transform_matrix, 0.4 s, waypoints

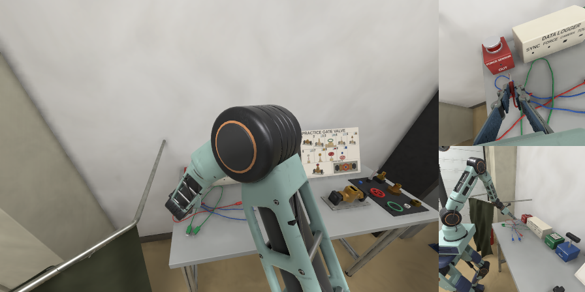R 453 391 79, 69 19 -70, 26 -96 0, 13. Base. Camera 7 156 656, 83 20 -52, 23 -97 0
matrix: 0.672 0.263 0.692 0.453 0.184 -0.965 0.188 0.391 0.717 0.001 -0.697 0.079; gripper: 0.013
base: 0.000 0.000 0.000

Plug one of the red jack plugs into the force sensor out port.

matrix: 0.647 0.376 0.663 0.472 0.263 -0.926 0.270 0.407 0.716 0.000 -0.698 0.063; gripper: 0.000
